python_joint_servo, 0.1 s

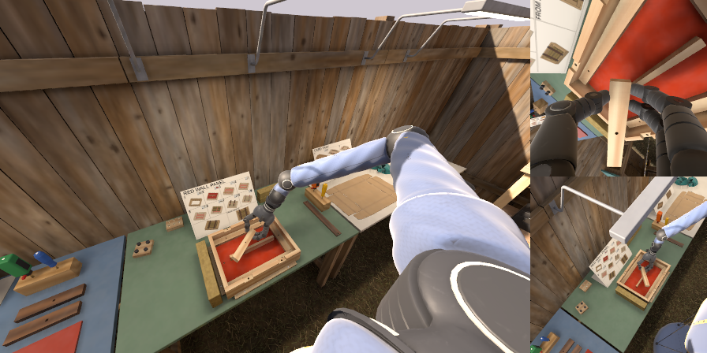R joints 86 60 -118 112 -35 1 -84, 665 -252 140, 13 48 -87, -74 -54 -40, 28, tips 0 -24 176, 15 26 178, -15 26 178. Torso joints 898. Base. Camera 133 -50 928, 71 -37 -60, -47 -88 0
arm.servo_j([1.506, 1.044, -2.063, 1.953, -0.610, 0.011, -1.465])
arm.gripper.move(0.028)
arm.move_thumb(0.000, -0.024, 0.176)
arm.move_index(0.015, 0.026, 0.178)
arm.move_middle(-0.015, 0.026, 0.178)
torso.move(0.898)
base.move(0.000, 0.000, 0.000)

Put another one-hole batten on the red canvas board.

arm.servo_j([1.498, 0.982, -2.067, 1.935, -0.525, 0.023, -1.717])
arm.gripper.move(0.013)
arm.move_thumb(0.000, -0.003, 0.167)
arm.move_index(0.015, 0.009, 0.172)
arm.move_middle(-0.015, 0.008, 0.171)
